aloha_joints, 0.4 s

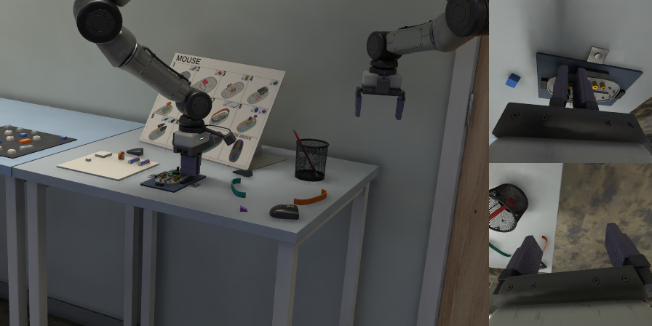R joints -57 7 2 133 5 -76 29, 54 -265 197, 0 0 -100, -43 -90 0, 94. L joints 17 40 -93 94 17 -55 -54, 169 202 31, 0 0 -100, -69 72 0, 12. Torso joints 701. Base. Camera -1479 734 542, 89 -37 -27, -36 -93 6
[0.288, 0.691, -1.628, 1.648, 0.305, -0.967, -0.942, 0.12, -0.988, 0.117, 0.032, 2.316, 0.090, -1.329, 0.507, 1.00, 0.701, 0.000, 0.000, 0.000]

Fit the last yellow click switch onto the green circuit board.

[0.290, 0.691, -1.631, 1.646, 0.305, -0.965, -0.949, 0.28, -0.989, 0.117, 0.032, 2.319, 0.090, -1.331, 0.508, 1.00, 0.701, 0.000, 0.000, 0.000]
